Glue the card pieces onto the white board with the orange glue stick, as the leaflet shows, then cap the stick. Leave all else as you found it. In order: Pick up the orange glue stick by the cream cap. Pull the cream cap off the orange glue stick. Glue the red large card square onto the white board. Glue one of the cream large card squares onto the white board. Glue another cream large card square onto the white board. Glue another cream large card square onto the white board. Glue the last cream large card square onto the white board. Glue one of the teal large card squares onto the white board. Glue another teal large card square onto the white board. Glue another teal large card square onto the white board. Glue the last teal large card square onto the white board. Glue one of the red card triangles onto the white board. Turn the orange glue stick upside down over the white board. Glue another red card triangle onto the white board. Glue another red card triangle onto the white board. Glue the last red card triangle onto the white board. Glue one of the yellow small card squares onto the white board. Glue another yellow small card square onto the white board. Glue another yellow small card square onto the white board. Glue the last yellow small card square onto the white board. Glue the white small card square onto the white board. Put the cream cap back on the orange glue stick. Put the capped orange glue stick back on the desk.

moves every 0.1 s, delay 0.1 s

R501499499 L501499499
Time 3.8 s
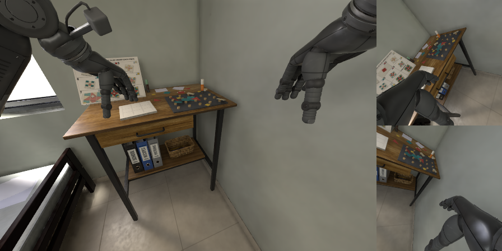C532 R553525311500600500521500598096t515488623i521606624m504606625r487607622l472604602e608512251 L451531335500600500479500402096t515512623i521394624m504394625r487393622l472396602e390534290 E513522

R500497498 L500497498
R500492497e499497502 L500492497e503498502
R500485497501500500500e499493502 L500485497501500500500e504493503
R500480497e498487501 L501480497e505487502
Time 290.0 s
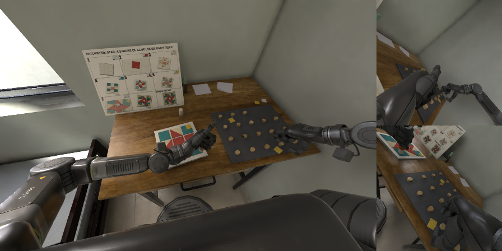C552 R595614313496600498441499581019t517523607i517571608m506543574r490540566l479539559e629567221 L529593304596494471472513405000t554400578i523453556m506463554r488465550l472462561e401597279 E490552

R498518501e499504502
R498510501 L499499500
R499506500
hold
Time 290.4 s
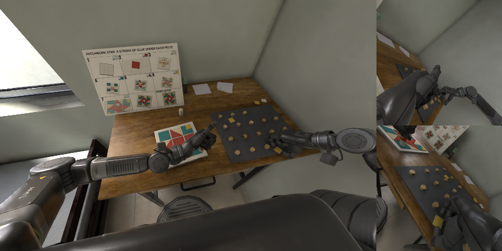C552 R595621313496600498441500581019t517523607i517571608m506543574r490540566l479539559e629568221 L529593303596494471472513405000t554400578i523453556m506463554r488465550l472462561e401597278 E490552

Rt500503500i500497500
Rt500505500i500495500 L499503501
L499506501
Ri501495500 L499507501
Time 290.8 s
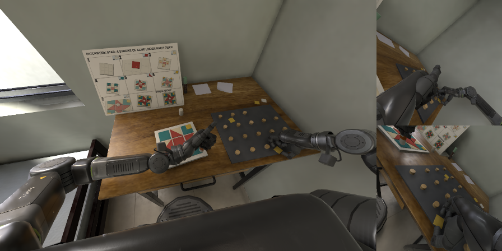C552 R595622313496600498441499581015t517526606i517568607m506543574r490540566l479539559e629568221 L529594303595495471472513405000t554400578i523453556m506463554r488465550l472462561e401598278 E490552

Ri501495500 L498505501
L495503502
Rt501502500i500495500 L493501504
R498496501t501500499i500499499 L491501505
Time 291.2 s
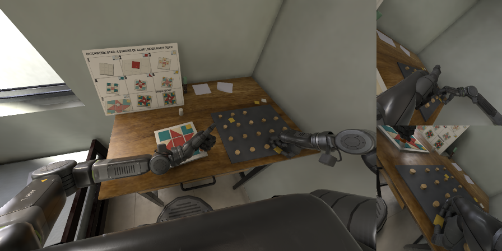C552 R595622313496600498441499581011t517527607i518564608m506543574r490540566l479539559e629568221 L528595304595494471472513405000t554400578i523453556m506463554r488465550l472462561e401599276 E490552

R498492501t500502498i500497498m500500498r500500497l500500498 L491501505
R499486501t500503498m500500497 L490500505
R499483501t500504499i501495499m500500497l501500497 L491500505
R499487501m500500497r500500497 L493500503
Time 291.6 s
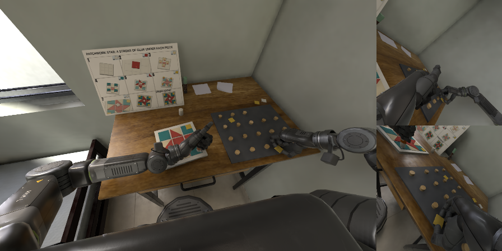C552 R595618313496600498441499581011t518528606i518565607m506543572r491540563l479539558e629567221 L525595305596495471472513405000t554400578i523453556m506463554r488465550l472462561e398597276 E490552

R498494501m500500497l501501498
Rm500500497r500500497l500500498
hold
Rm500500497r499501497l500500498
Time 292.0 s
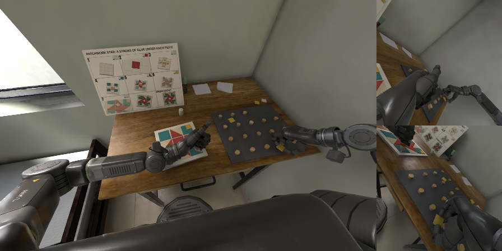C552 R595616313496600498441499581011t518528607i518564608m506543568r491540560l479539555e629567221 L525595306595495471472513405000t554400578i523453556m506463554r488465550l472462561e398597276 E490552

hold
hold
Rt499503498m500501498r500501499l500501499
hold
hold
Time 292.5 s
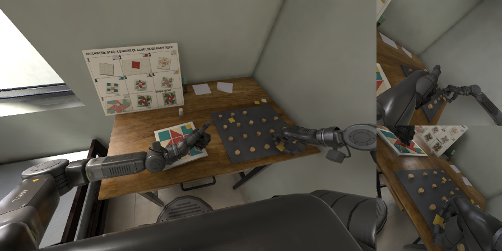C552 R595616313496600498441499581011t517528607i518564609m506544564r490541558l478541553e629567221 L525595306595495471472513405000t554400578i523453556m506463554r488465550l472462561e398597276 E490552

hold
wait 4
R490494502500495499500 L498495501
R481488502500490499500e504500512 L495489501
R472487502500485500500e506498519 L484484501498503503500
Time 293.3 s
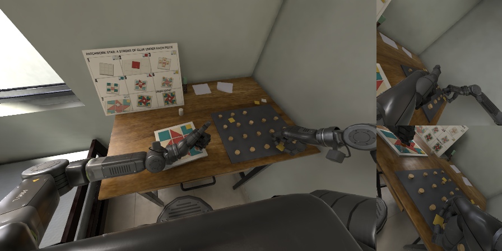C552 R593614313497600498438500578011t517528607i518564609m506544564r490541558l478541553e630566223 L524594306595495471472513405000t554400578i523453556m506463554r488465550l472462561e397597276 E490552

R467490501500483500500e507495522 L473485502496506506500
R464493501500482500500e507494527 L464489502496507508500
R464494502500484500500 L459493502496507508500e469426511
R460496502500484500500 L454496501495507508500e472422504
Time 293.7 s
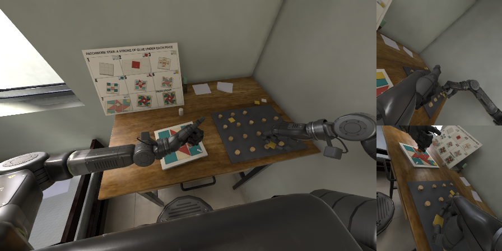C552 R580611314498600497421500562011t517528607i518564609m506544564r490541558l478541553e633564233 L514590306593501464464506407000t554400578i523453556m506463554r488465550l472462561e386576279 E490552

R454496501500482500500 L449498500495508508500e477420498
R447496501500481500500 L444498500495508508500
R444497501500481500500 L443499501495507508500
R441498501500480500500 L442500501495507508500e486451478
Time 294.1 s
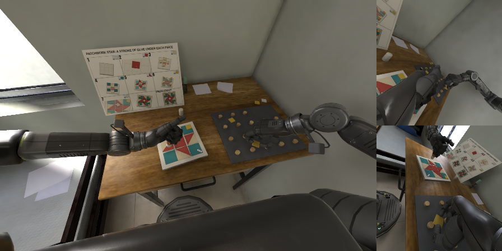C552 R562609314499600497409500541011t517528607i518564609m506544564r490541558l478541553e635556253 L493589305589508456456495410000t554400578i523453556m506463554r488465550l472462561e377547275 E490552

R442499501499480500500 L442501501496508508500e485470473
R442500502499481500500 L442501500496508507500e485482471
R443501502500481501500 L442501500496508508500e486488471
R446502502500481501500e465484565 L446500499496507507500e487496473
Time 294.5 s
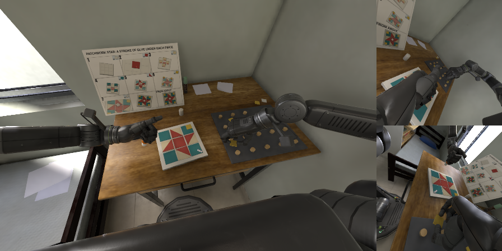C552 R539609314501600495401501514011t517528607i518564609m506544564r490541558l478541553e627544283 L470589305584514448449485415000t554400578i523453556m506463554r488465550l472462561e372538263 E490552

R450503501500481501500e462490559 L453500499497505505500e489504476
R454504500500480501500e460494552 L466500499e491508481
R460505501500480501500 L483500499e495506490
R466506501500482501500 L495499499
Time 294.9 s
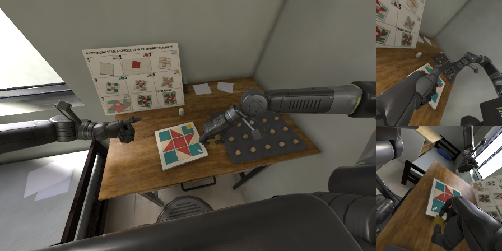C552 R519611315502600495401501486011t517528607i518564609m506544564r490541558l478541553e611541305 L454590305580517443446479418000t554400578i523453556m506463554r488465550l472462561e368540255 E490552

R474509500499485501500
R483509499499489501500i501494497r500501499l500501499
R491505499
hold
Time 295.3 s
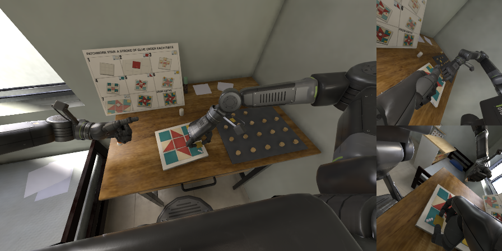C552 R509615315502600494406500467011t517528607i518564609m506544564r490542557l478541552e602543313 L453590305580517443446479418000t554400578i523453556m506463554r488465550l472462561e368540254 E490552

R501499499501500500500
hold
hold
hold
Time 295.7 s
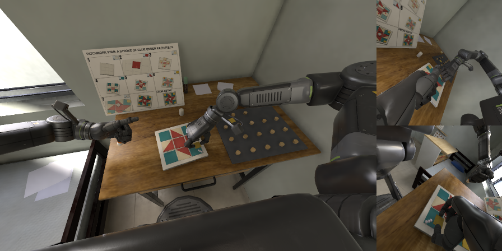C552 R509615315502600495406500467011t517528607i518564609m506544564r490542557l478542552e602543313 L453590305580517443446479419000t554400578i523453556m506463554r488465550l472462561e368540255 E490552

hold
hold
R502499498 L502499498
L503499497
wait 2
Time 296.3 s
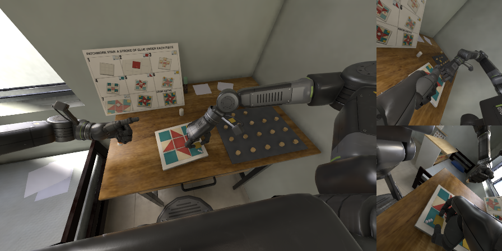C552 R509615315502600495406500467011t517528607i518564609m506544564r490542557l478542552e602543313 L454590304580517442446479419000t554400578i523453556m506463554r488465550l472462561e368540255 E490552

R501499499
hold
R502500498
R503502494498500500500
R505505490496499500500
R505506489
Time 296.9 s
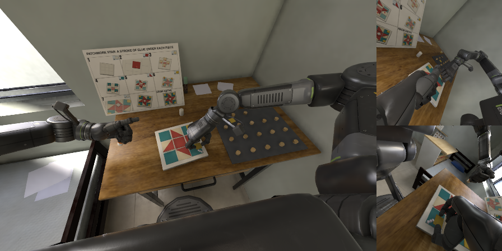C552 R510616313502600492406500466011t517528607i518564609m506544564r490542557l478542552e603544312 L454590304580517443446479419000t554400578i523453556m506463554r488465550l472462561e368540255 E490552

R504506491
R502507494
R501506497
hold
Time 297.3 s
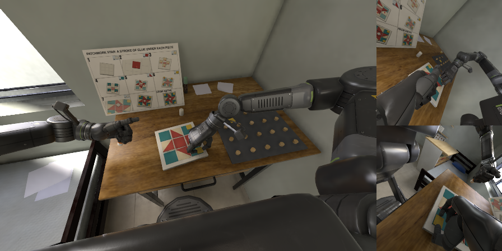C552 R511619310502600491406499466011t517528607i518564609m506544564r490542557l478542552e604546312 L454590304580517443446479419000t554400578i523453556m506463554r488465550l472462561e368540255 E490552

Rt499502499i500496498
Rt500501500i500499500
Rt500499500i500501500
Rt500498500i500502500
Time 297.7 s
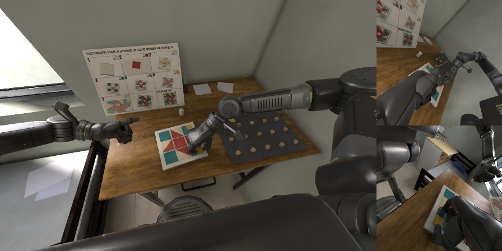C552 R511619310502600491406499466012t517528607i518564609m506544564r490542557l478542552e604546312 L454590304580517443446479419000t554400578i523453556m506463554r488465550l472462561e368540255 E490552

Rt500497500i500503500
Rt500496500i500505500m500499504r500498502l500499501
Ri499504499m500500506r500499504l501497503
Rt500499499m500500506l501498504
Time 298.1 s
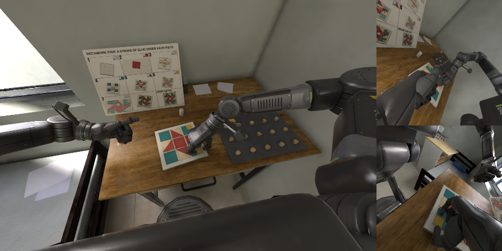C552 R511619310502600491406499466018t517524607i518569608m506543567r490541559l478540553e604546312 L454590304580517443446479419000t554400578i523453556m506463554r488465550l472462561e368540255 E490552

Rm500500506r500500503l500499502
R501498499r500500502l500500502
R501497500t500504500i500497500m500500503r500499505l500500504
R500497500t500509500i501491500m500500502
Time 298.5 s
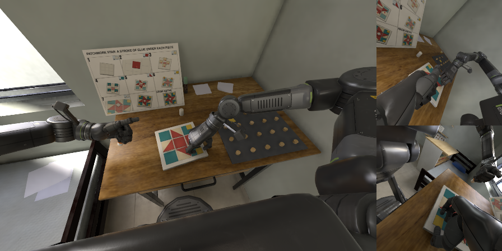C552 R511619310502600491406499466018t517524606i517570608m506543573r490541562l478539556e604546312 L454590304580517443446479419000t554400578i523453556m506463554r488465550l472462561e368540255 E490552

Rt501511500i502488500
Rt501509500i501493500
R500500500t500506500i500495500
R500503500t500495499i500499499m500500499
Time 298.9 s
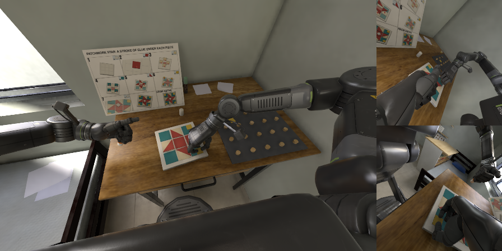C552 R511619311502600491406499466001t518536607i518559608m506543574r490540566l478539559e603546312 L454590304580517443446479419000t554400578i523453556m506463554r488465550l472462561e368540255 E490552

R500505499t500496498i501496498m500500497r500500497l501500498
Rt500498500i500499500m500501500r499500500l501500500
Ri500499501m500500501r500500501
Rt500503502
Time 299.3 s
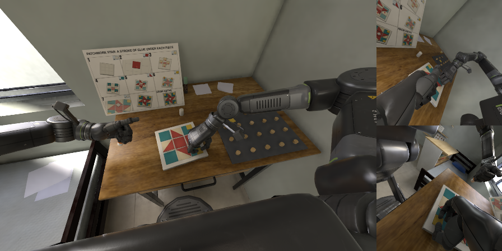C552 R511620311502600492406499466003t517533605i519557607m506544573r490540565l479539558e603547312 L454590304580517443446479419000t554400578i523453556m506463554r488465550l472462561e368540255 E490552

Rt500501501i500501501l500500501
Rt500502499i500498499m500500499r500500499l500500499 L501499500
R501497499t500503499i500496499m500500497r500500497l500500497 L511499505501500498500
R501488499m500500498r500500498l501500498e500492499 L528499512503500494500
R505479503t501500500i500499500m500500498r500500498 L541498518504500490500
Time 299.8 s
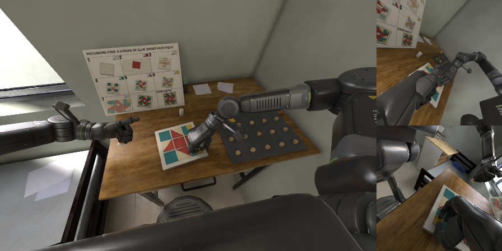C552 R511620311502600492406499466000t517535605i519556607m506543573r490540565l479539558e603546312 L455590305580516443446480418000t554400578i523453556m506463554r488465550l472462561e369541256 E490552

R511476509t500494502i499508501m500500501r500500501l500500501 L547497520505500487500
R519477517501499500500t499489501i498515501m500500502r500500502l500500502 L547498521506499485500
R528480526501498500500t499488502i498516501 L547500520507499484500
R534485532501497500500t499491501m500500502 L539504517507498485500
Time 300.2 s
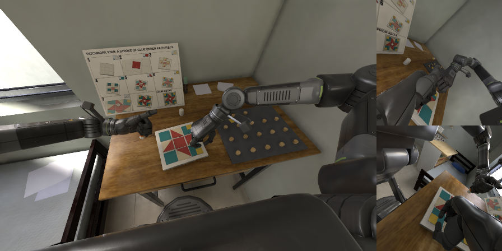C552 R516610316502600492406500465009t517529606i518564608m507543573r490540565l479539559e609543307 L475589314582505443443498418000t554400578i523453556m506463554r488465550l472462561e377553273 E490552

R536490535t500495500e513502488 L530510512506498486500
R537493536500498500500i500501500e509500491 L518510507504498489500
R536495536501498500500e507501493
R536497535501497500500e503502497 L500500500
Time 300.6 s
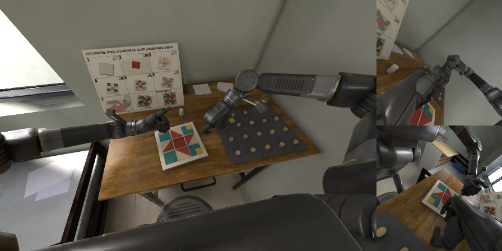C552 R530606330502600493407499463020t517523606i517571608m507543574r490540566l479539559e613544303 L485592319583495444445513418000t554400578i523453556m506463554r488465550l472462561e383565279 E490552

R536499535e500502500 L499499499
R536502535501498499500
R535505535501498499500
R531508530501497500500
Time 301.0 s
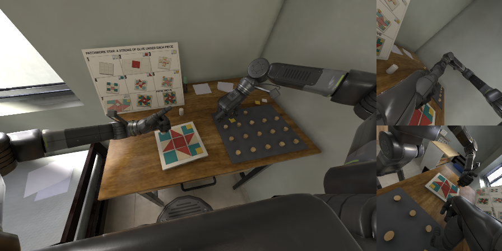C552 R545606345502600494408499460020t517522606i517571608m507543574r490540566l479539559e613545303 L485592319583495444445513417000t554400578i523453556m506463554r488465550l472462561e383565279 E490552

R524512523501498500500
R515511514
R506505506501499499500
R501500500
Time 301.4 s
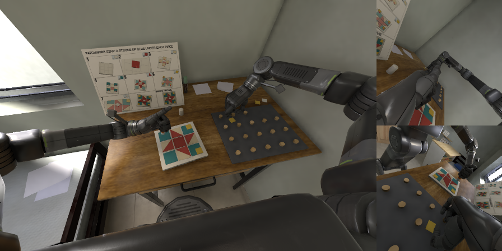C552 R554611354501600495409499458020t517522606i517571608m507543574r490540566l479539559e611547305 L485592319583495444445513417000t554400578i523453556m506463554r488465550l472462561e383565278 E490552

hold
hold
hold
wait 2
R499499499 L499499498
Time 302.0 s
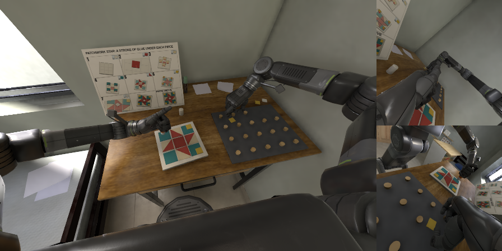C552 R554611354502600495410500457020t517522606i517571608m507543574r490540566l479539559e611547305 L485592319583495444445513417000t554400578i523453556m506463554r488465550l472462561e383565279 E490552

R498499499 L498499498
hold
hold
hold
R499511499
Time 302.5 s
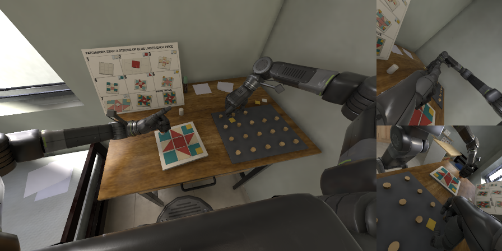C552 R554611354502600495410500457020t517522606i517571608m507543574r490540566l479539559e611547305 L485592319583495444445513417000t554400578i523453556m506463554r488465550l472462561e383565278 E490552

R499522499e497505503
R499523498
R499516498
R500511498
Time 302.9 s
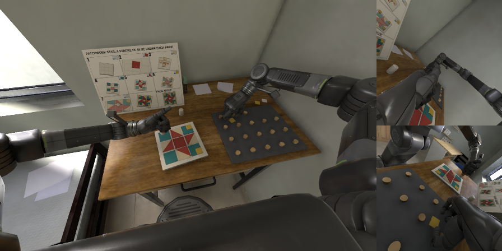C552 R554619354502600495410500457020t517522606i517571608m507543574r490540566l479539559e609550306 L485592319583495444445513417000t554400578i523453556m506463554r488465550l472462561e383565278 E490552

R500506498
hold
Rt500503500i500497500
Rt500505500i500495500 L499504499
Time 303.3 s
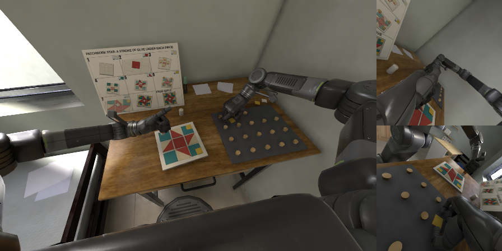C552 R554621354502600495410500457019t517523606i517571608m507543574r490540566l479539559e609551306 L485592319583495444445513417000t554400578i523453556m506463554r488465550l472462561e383565278 E490552

L500508499
Ri500495500 L500508499
Rt500502500i500495500 L499504499
L497502500
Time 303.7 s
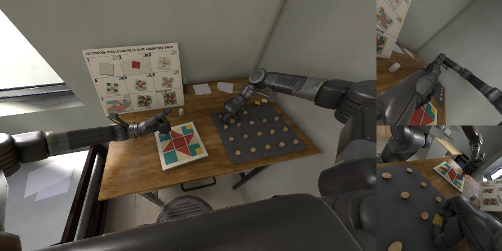C552 R554621354502600495410500457012t517527606i517566608m507543574r490540566l479539559e609551306 L485595319583495444445513417000t554400578i523453556m506463554r488465550l472462561e383566279 E490552

L494501501500501500500
R500496499t500500499i500498499m500500499 L492500503
R499491500t500502498i500497498m500500497r500500497l500500498 L490500504l500499497
R499485500 L490501503
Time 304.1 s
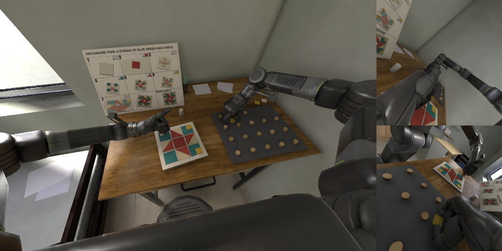C552 R554620354502600495410500457012t517527606i518564608m507543573r490540565l479539559e609550307 L482595320582495444445513418000t554400578i523453556m506463554r488465550l472462561e383566279 E490552

R499482499t501504499i501496499m500500497l501500497 L491501503
R499487498i501495498m500500497r500500497
Rt500503499m500500497l501500498
R499498499m500500497r500500497l500500498
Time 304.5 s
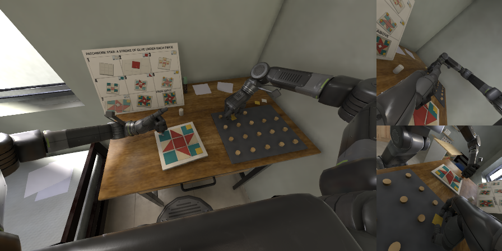C552 R554616354502600495410500457011t518528607i518564608m507543570r491540562l479539556e610549306 L481595321582495443444513418000t554400578i523453556m506463554r488465550l472463561e383566279 E490552

hold
Rm500500497r500501497l500501498
hold
hold
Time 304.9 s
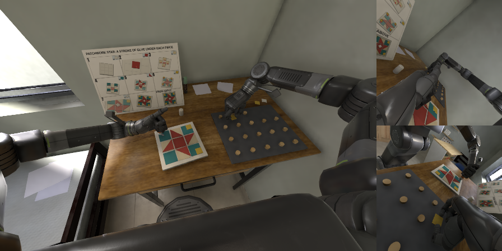C552 R554616354502600495410500457011t518528607i518564608m507543567r491540559l479540554e610549306 L481595321582495443444513418000t554400578i523453556m506463554r488465550l472463561e383566279 E490552

Rm500501498r499501499l500501499
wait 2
R499490499 L497495499
R498482499500501499500 L494489498500499501500
R493480497501506499500 L486483493498500505500
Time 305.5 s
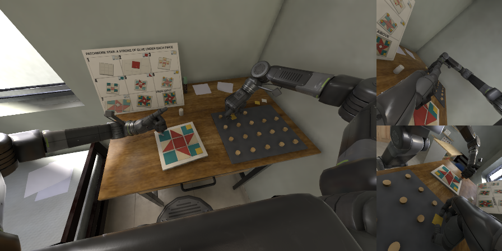C552 R554614354502600495410500457012t518528607i518564608m507544564r490541558l478541553e610549306 L480594321582495444445513418000t554400578i523453556m506463554r488465550l472463561e383565278 E490552

R486484495501510500500e505491494 L476482488496500509500
R480488493501515501500 L463485482495500512500e477462474
R477492493500518500500 L454490478495500513500e476463467
R474494493500520500500 L448493476495501513500
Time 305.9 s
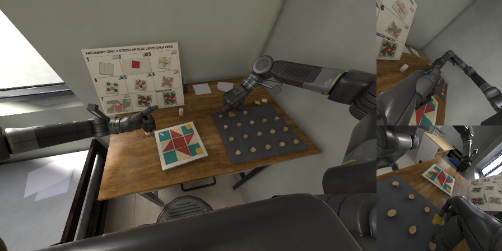C552 R548608352502600496404500472012t518528607i518564608m507544564r490541558l478541553e612545303 L469589316583502444444501417000t554400578i523453556m506463554r488465550l472463561e376555271 E490552

R471495492501519500500 L447496475495501513500
R468495491501520500500 L447497475495501513500
R465496491501520501500 L449497476496501512500e485490456
R463497490501520501500 L455497479497502509500e489498463
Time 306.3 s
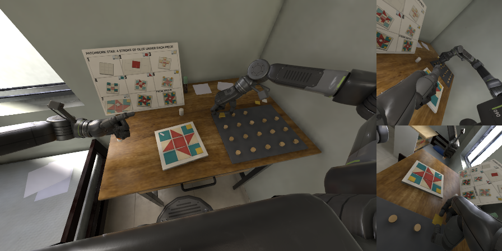C552 R534606349501600496400501502012t518528607i518564608m507544564r490541558l478541553e614542302 L446588306582514444446484417000t554400578i523453556m506463554r488465550l472463561e366543250 E490552

R461497490501520501500 L463497483498502506500e492505470
R460498490500520500500 L478498489
R460499490500520500500e479477515 L491499495499501501500
R459499489500520500500e473473517
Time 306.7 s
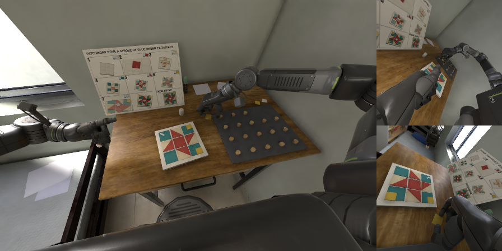C552 R518606346500600496404501530012t518528607i518564608m507544564r490541558l478541553e608536307 L436587301580517443446479418000t554400578i523453556m506463554r488465550l472463561e364545241 E490552

R459499489500520501500e471480518
R459501489500520501500e469492520
R459501489501520501500e467499521
R460501490501520501500e465502521
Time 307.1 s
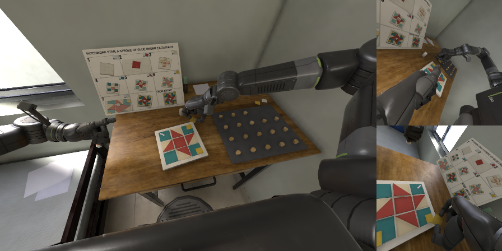C552 R502606341499600497416501554012t518528607i518564608m507544564r490541558l478541553e595531315 L436587301580517442445479419000t554400578i523453556m506463554r488465550l472463561e364545241 E490552

R461502490500520501500e461505521
R463503491500520501500
R465504491500520501500
R468505492500520501500
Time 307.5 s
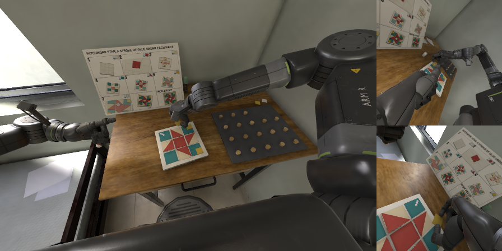C552 R486608338497600497434500575012t518528607i518564608m507544564r490541558l478541553e579533323 L436587301580517442445479419000t554400578i523453556m506463554r488465550l472463561e364545241 E490552

R471505492500520501500
R475505492500520501500e456506509
R478507493500520501500
R482510495500517501500
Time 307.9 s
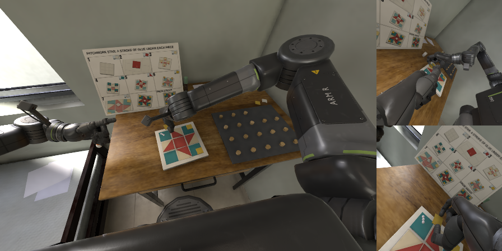C552 R475611335496600498457500590012t518528607i518564608m507544564r490541558l478541553e563536327 L436587301580517442445479419000t554400578i523453556m506463554r488465550l472463561e364545241 E490552

R486513495500512500500
R492509497500507500500t498503498r500501499 L502499500
hold
hold
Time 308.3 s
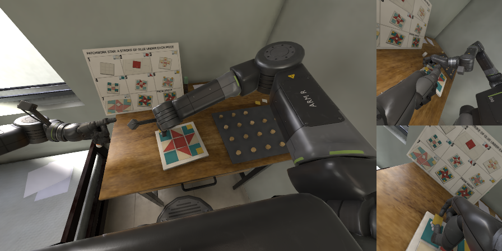C552 R471615334495600498468500595011t517528607i518564608m507544564r490542557l478541552e555540328 L437587301580517442445479419000t554400578i523453556m506463554r488465550l472463561e365545242 E490552

R502499499
hold
hold
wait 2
R502499500 L502499499
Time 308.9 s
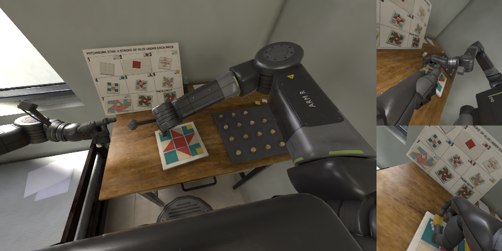C552 R471615334495600498468500595011t517528607i518564608m507544564r490542557l479541552e555540328 L437587301580517442445479419000t554400578i523453556m506463554r488465550l472463561e365545242 E490552

R503499500
hold
hold
hold
